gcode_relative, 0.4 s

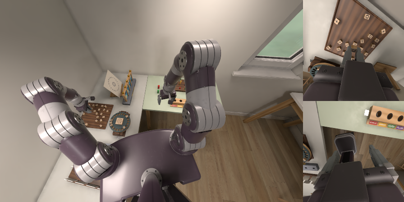R 357 -208 1009, 0 0 -100, 0 -100 0, 94. L 466 388 916, 2 1 -100, 100 -3 2, 16. Base. Camera 8 -15 1650, 50 -12 -86, -23 -97 0

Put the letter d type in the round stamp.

T2 G91 G1 X-77.5 Y-75.5 Z9.2 A0.1 B0.2 C-24.4 S0.5
